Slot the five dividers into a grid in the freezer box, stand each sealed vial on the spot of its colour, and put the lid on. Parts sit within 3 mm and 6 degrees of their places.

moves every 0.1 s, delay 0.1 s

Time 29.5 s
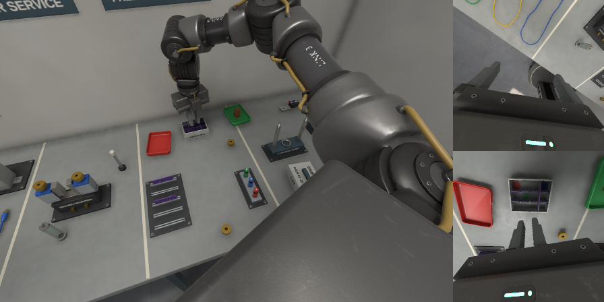C550 R469625390500600501582500557016e524535369 L357586250500600500577500564110e366500191 E460550

R492499469500481500500
R491498463500482500500
R490498460500481500500
R491500459499481500500
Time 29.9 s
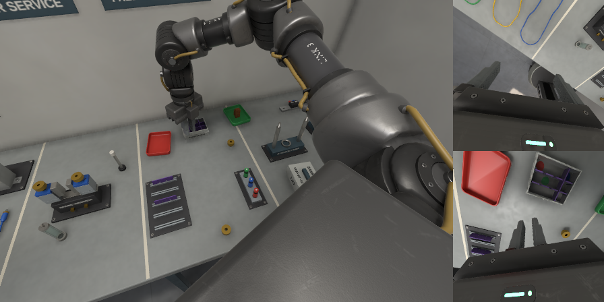C550 R466624377500600501563500577016e523533368 L357587250500600500577500564110e366500191 E460550

R491501458499481500500
R490500458500482500500
R490500458500482500500
R490500458500481500500e481494492
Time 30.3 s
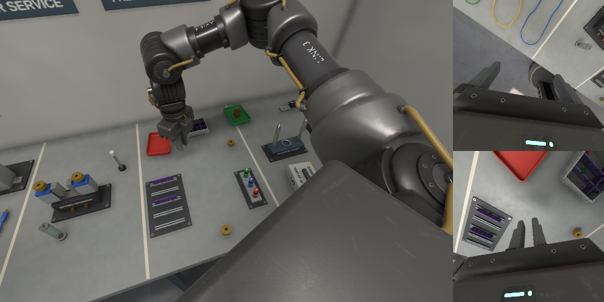C550 R462624360500600500540500592016e518531367 L357587250500600500577500564110e366500191 E460550

R491500459499481500500
R492500462499481500500
R492501466500481500500
R494502473500482500500
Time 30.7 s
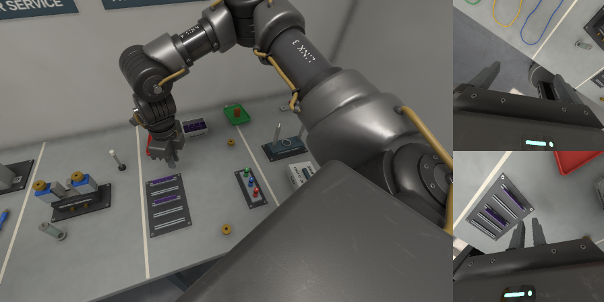C550 R459624343500600500513500599016e510529364 L357586250500600500577500564110e366499191 E460550

R495502478500482500500
R494506476499482500500
R493512469500484500500
R493519470500486500500
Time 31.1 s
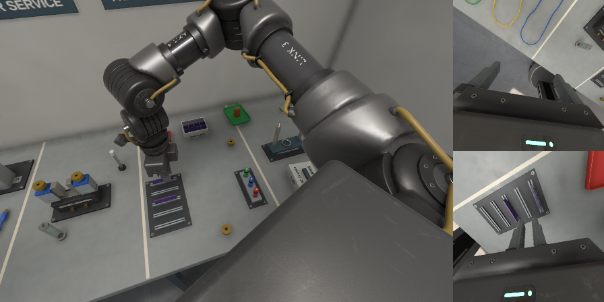C550 R456625332500600500487500599016e503530360 L357586250500600500577500564110e366499191 E460550

R495525479500488500500
R498525490500491500500
R500519497
R500511500
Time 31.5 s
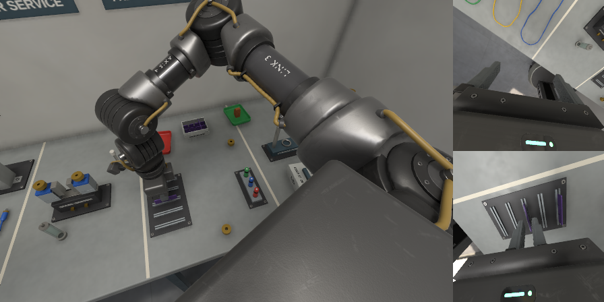C550 R454635323500600500469499595016e495536357 L357586250500600500577500564110e366500191 E460550

R500504500
hold
hold
hold
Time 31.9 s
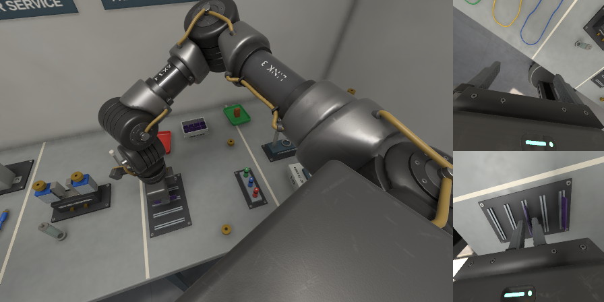C550 R454638322500600500468499595016e494539357 L357586250500600500577500564110e366499191 E460550

hold
R500500500500500500484
hold
hold
hold
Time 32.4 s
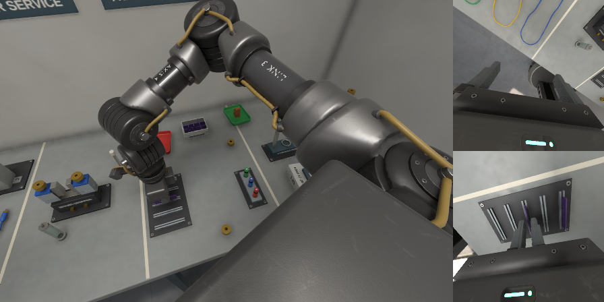C550 R454638322500600500469499595005e494539357 L357586250500600500577500564110e366500191 E460550

hold
hold
R501495500
R501487500500502500500e502486499
R501477504499506500500
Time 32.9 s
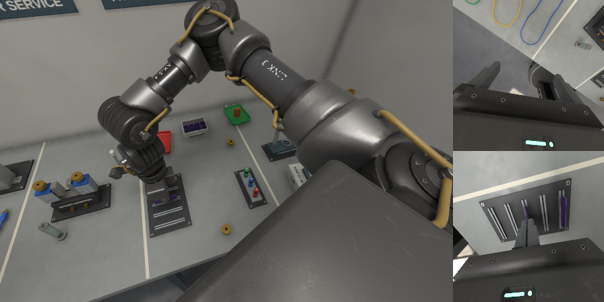C550 R454636322500600500469499595001e494538357 L357586250500600500577500564110e366499191 E460550

R501468511500512500500
R503468519500516500500
R506475527500518500500
R506484529499518500500
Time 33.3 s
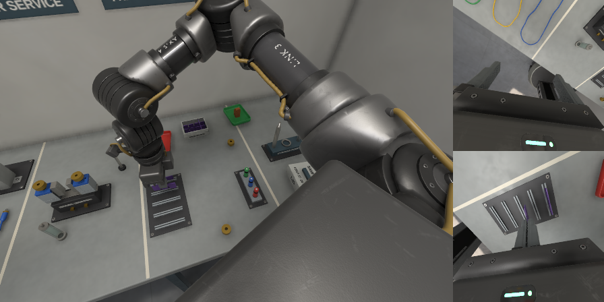C550 R455624328499600500486500599001e499529358 L357586250500600500577500564110e366499191 E460550

R505491526500518500500
R504495524500519499500
R504497525500519500500
R505498531500519500500
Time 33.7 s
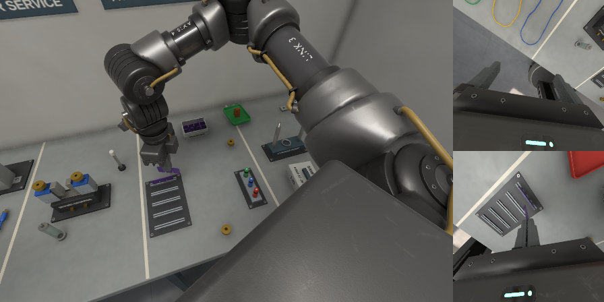C550 R457620339500600500514500599001e507527362 L357586250500600500577500564110e366499191 E460550

R507500536500519500500
R507500540500519500500
R507500541500519500500
R507500541501519500500
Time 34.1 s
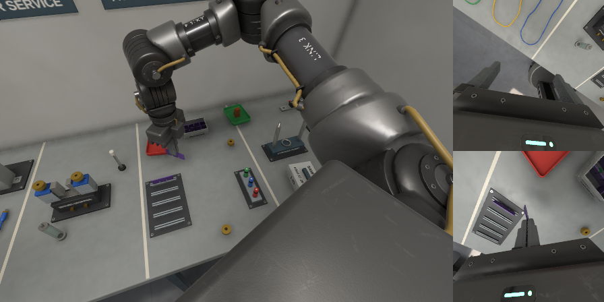C550 R459620354500600499540501592001e514528365 L357586250500600500577500564110e366499191 E460550

R507500541501519500500e511501504
R507500541501519500500e508501503
R507499541500519500500e506501502
R507500539500519500500e504504502
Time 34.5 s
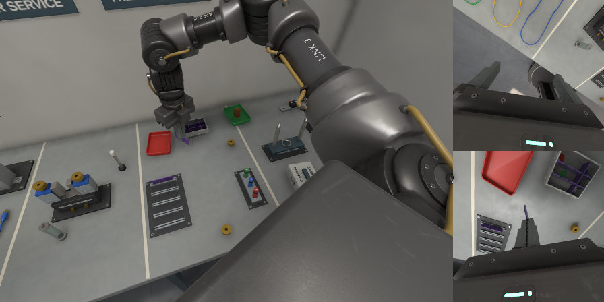C550 R462621372500600500564500577001e519530367 L357586250500600500577500564110e366500191 E460550

R506500535500518500500
R506501530501518500500
R505501525501519500500
R504502524501518500500
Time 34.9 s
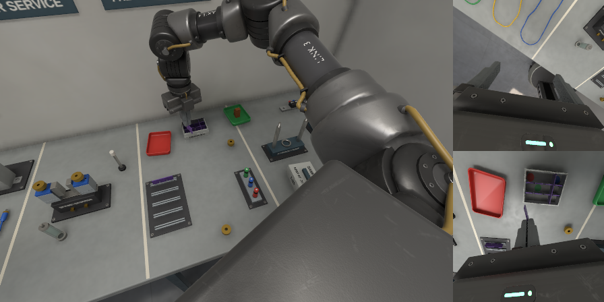C550 R465621386500600500582500557001e520532367 L357586250500600500577500564110e366500191 E460550

R504503526500516500500
R504508528500514500500
R504515527500511500500
R504519520501508500500
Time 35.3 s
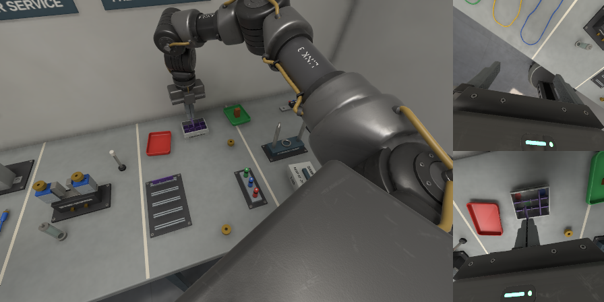C550 R466623397500600500593500537001e518535368 L357586250500600500577500564110e366500191 E460550

R502516510
R500510502500501500500
hold
hold
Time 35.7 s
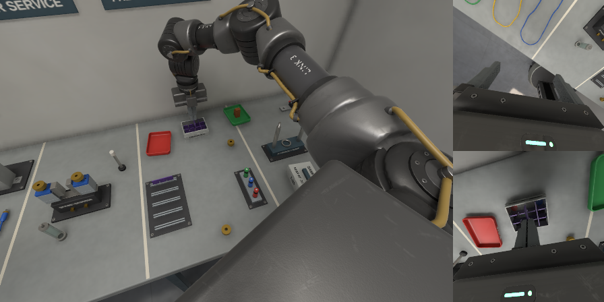C550 R467629401500600500595500532001e515540367 L357586250500600500577500564110e366500191 E460550

hold
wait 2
R500503500
R500506499
R500511499
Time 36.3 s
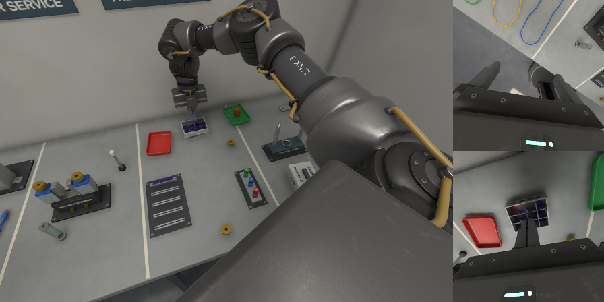C550 R467630401500600500595500532001e515541367 L357586250500600500577500564110e366500191 E460550

R500514500
R500515500
R500513500
R500507500
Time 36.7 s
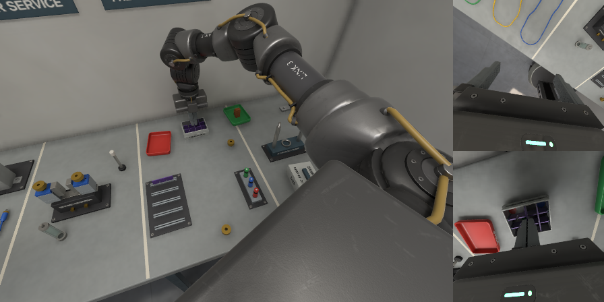C550 R467635400500600500595500532001e515544367 L357586250500600500577500564110e366500191 E460550

hold
hold
R500500500500500500515
hold
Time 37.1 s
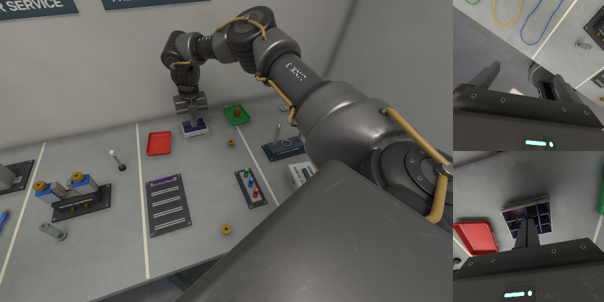C550 R467637401500600500595500532001e514545367 L357586250500600500577500564110e366500191 E460550

hold
hold
R501499500500499500500
R500492499500497500500
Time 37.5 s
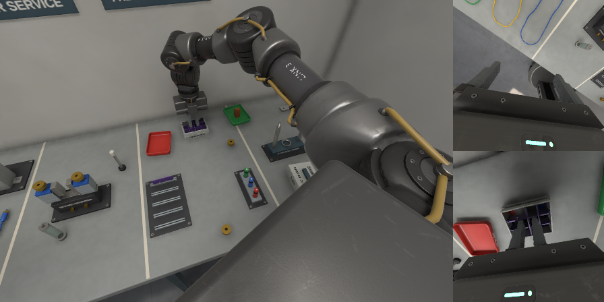C550 R467637401500600500595500532016e514545367 L357586250500600500577500564110e366500191 E460550

R499484497500494500500
R496476487500489500500
R493473477500484500500
R492479473500481500500
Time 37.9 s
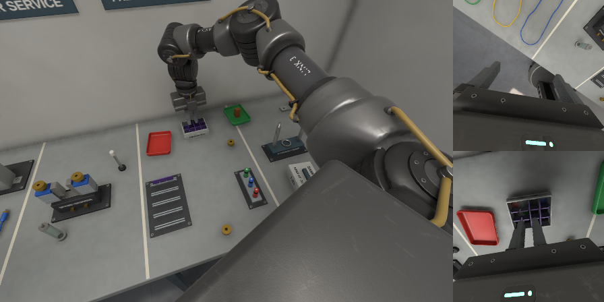C550 R466629397500600500590500543016e516541367 L357586250500600500577500564110e366500191 E460550

R493489476500481500500
R494495479500481500500
R494496480500480500500
R493498477500481500500
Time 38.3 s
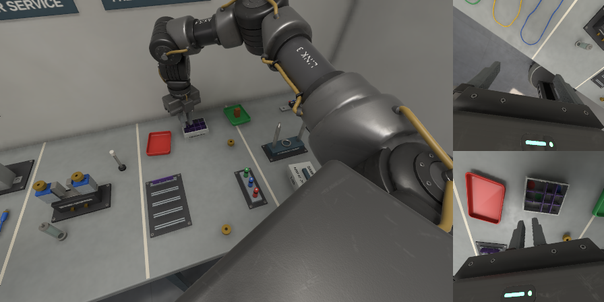C550 R463625387500600500575500566016e517535367 L357586250500600500577500564110e366500191 E460550

R491499473500481500500e496491497
R490499468499480500500
R490499466499480500500
R489500464500480500500
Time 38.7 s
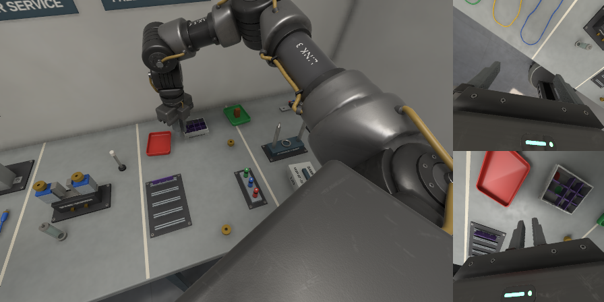C550 R459624375500600500553500585016e516532366 L357587250500600500577500564110e366500191 E460550

R489500464500480500500
R489500465500480500500
R489500467500481500500
R491500471500481500500
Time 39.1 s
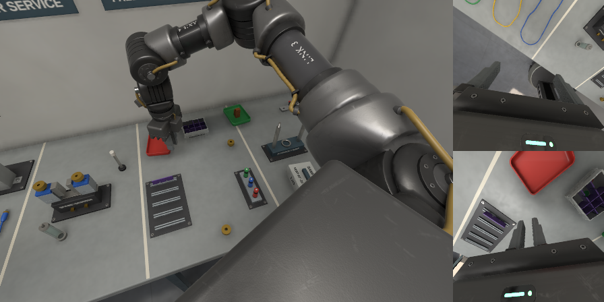C550 R455624361500600501526499597016e511530364 L357587250500600500577500564110e366500191 E460550

R492501475499480500500
R494502480499480500500
R494504481500481500500
R493510475500481500500
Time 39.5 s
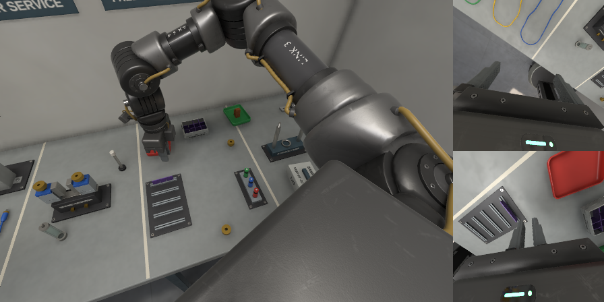C550 R451625351500600500498500600016e506529362 L357587250500600500577500564110e366500191 E460550

R491516470500482500500
R492522475500484500500e481510492
R495524486500487500500
R498521494500492500500
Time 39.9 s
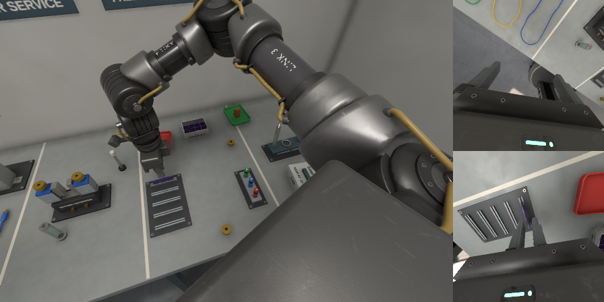C550 R448632340500600500473500596016e499532359 L357587250500600500577500564110e366500191 E460550

R500516499
hold
R500502500
hold
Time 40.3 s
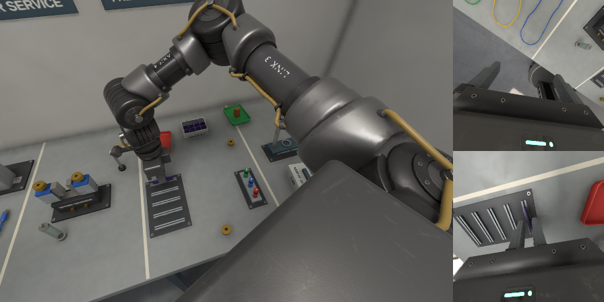C550 R448638339500600500468500595016e497536358 L357586250500600500577500564110e366500191 E460550

hold
hold
R501500500500500500484
hold
hold
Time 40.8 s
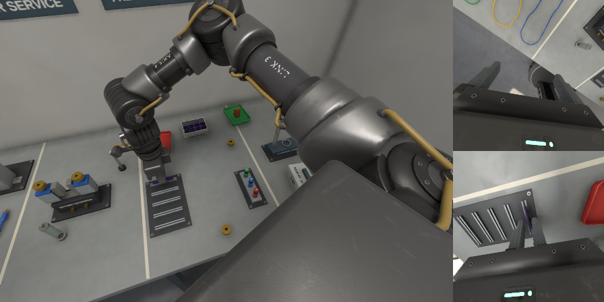C550 R448638339500600500469500595009e497536358 L357586250500600500577500564110e366500191 E460550

hold
R500498500
R500492500499501500500
R500484501499503500500
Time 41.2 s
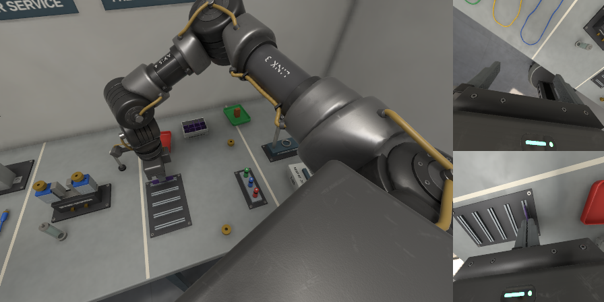C550 R448637339500600500469500595001e497536358 L357587250500600500577500564110e366500191 E460550

R501476504500509500500
R502472509500514500500
R505473518500518500500
R506477526500519500500
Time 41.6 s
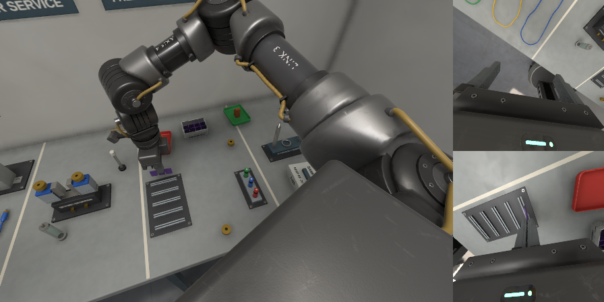C550 R449627342500600500483500599001e500531359 L357587250500600500577500564110e366500191 E460550

R507485525500519500500
R505492519500518500500
R504496516500518500500
R504496518500518500500
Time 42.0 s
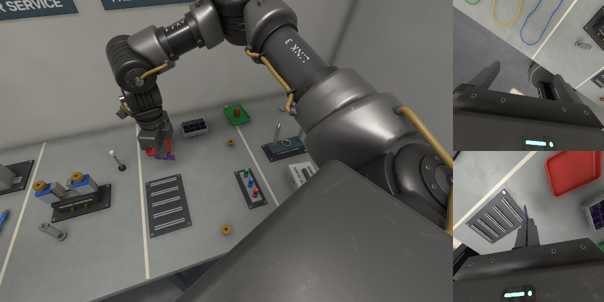C550 R451621351499600500510500599001e506527361 L357586250500600500577500564110e366500191 E460550

R505497522500519500500
R506499525500519500500
R507500528500518500500
R508500531500518500500e507500503
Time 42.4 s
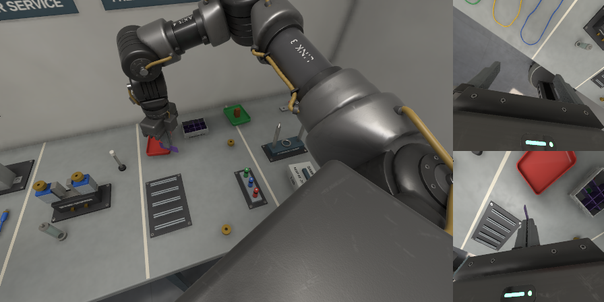C550 R453621361499600500537501593001e510528363 L357586250500600500577500564110e366500191 E460550

R508499532501518500500e505500502
R507499532501519500500
R508500531500519500500
R508501530500519500500
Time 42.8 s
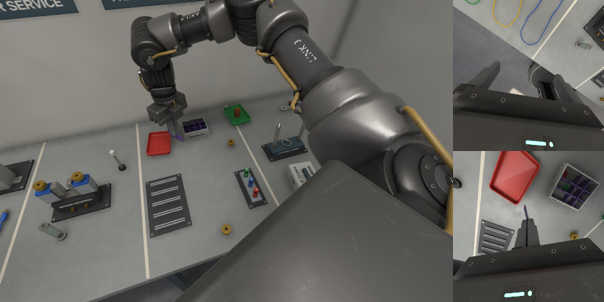C550 R456620374500600500561500579001e513529365 L357586250500600500577500564110e366500191 E460550

R507501527500518500500
R505501523500518500500
R504501520501518500500
R504501518501519500500
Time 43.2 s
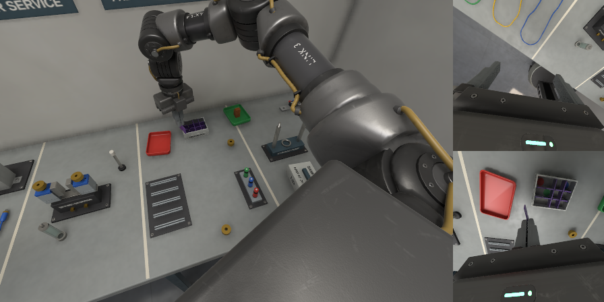C550 R459621385499600500580501560001e514532365 L357586250500600500577500564110e366500191 E460550

R505503521500517500500
R506506525500515500500
R506512525500513500500
R505517521501511500500
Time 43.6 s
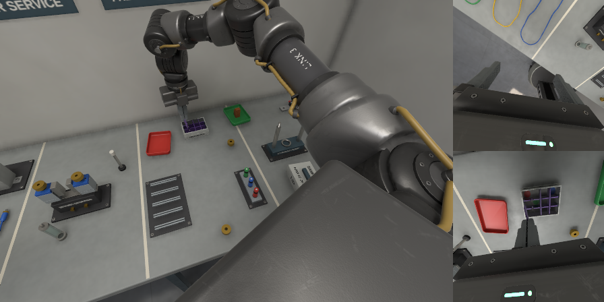C550 R461623395500600500592500540001e513535366 L357586250500600500577500564110e366500191 E460550

R503516512501507500500
R501512504
R500506500500500500500
hold
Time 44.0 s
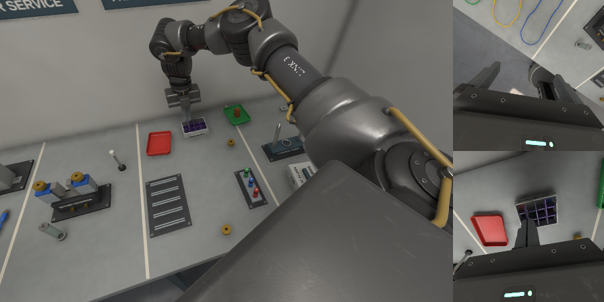C550 R462629399500600500595500532001e511540366 L357586250500600500577500564110e366500191 E460550

hold
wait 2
R500503500
R500506499
R500511499
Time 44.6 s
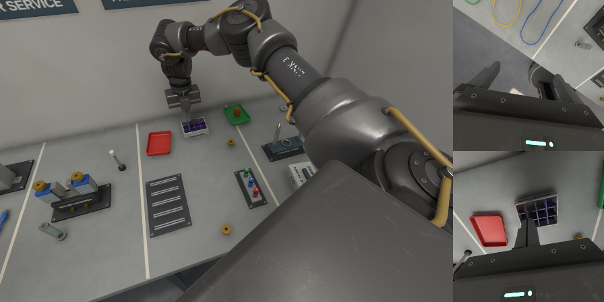C550 R462629399500600500595500532001e511541366 L357586250500600500577500564110e366500191 E460550

R500515500
R501516500
R501513500
R500507500
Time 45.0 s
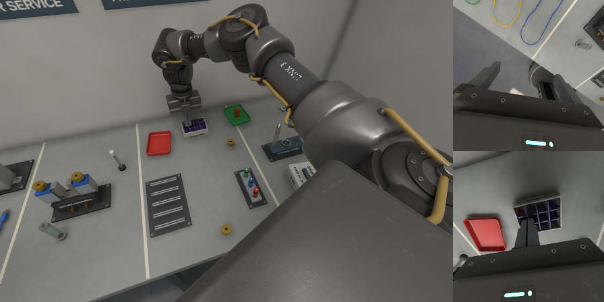C550 R462635399500600500595500532001e510544366 L357586250500600500577500564110e366500191 E460550

hold
hold
hold
R500500500500500500515
hold
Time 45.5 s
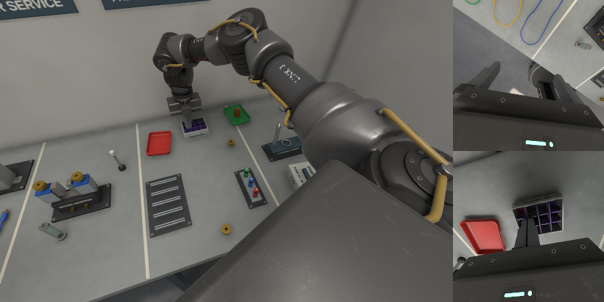C550 R462637399500600500595500532001e510546366 L357586250500600500577500564110e366500191 E460550

hold
hold
R500494500
R500484500
